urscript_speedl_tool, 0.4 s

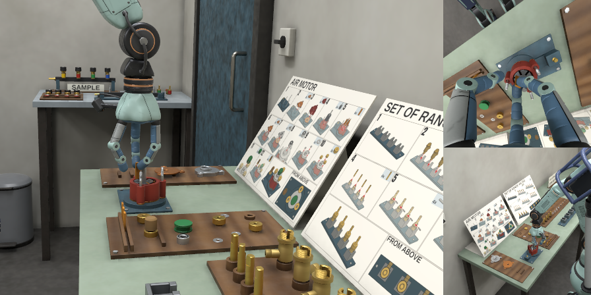R -164 276 1067, 0 100 0, 70 0 72, 17, tips 0 -34 147, 8 3 147, -7 3 146. Base. Camera 364, 1 22 98, 100 -4 0

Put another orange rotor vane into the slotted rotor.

speedl(in_tool([-0.006, -0.002, 0.014, 0.03, 0.02, -0.11]), a=5)
rq_move(226)
set_thumb([0.000, 0.000, 0.000])
set_index([0.000, 0.000, 0.000])
set_middle([0.000, 0.000, 0.000])
set_base([0.000, 0.000, 0.000])
